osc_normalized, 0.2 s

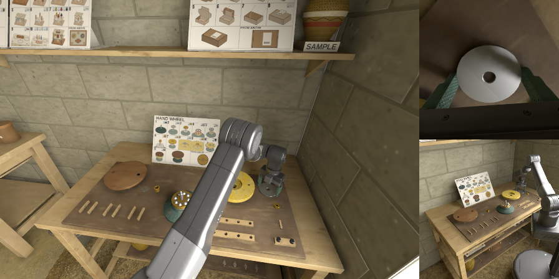R 280 -631 28, 0 0 -100, -96 -27 0, 90. Base. Camera -93 -50 730, 72 -44 -54, -52 -85 0

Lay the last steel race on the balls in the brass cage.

[0.001, 0.003, 0.106, 0.004, 0.002, 0.014, -0.47, 0.000, 0.000, 0.000]
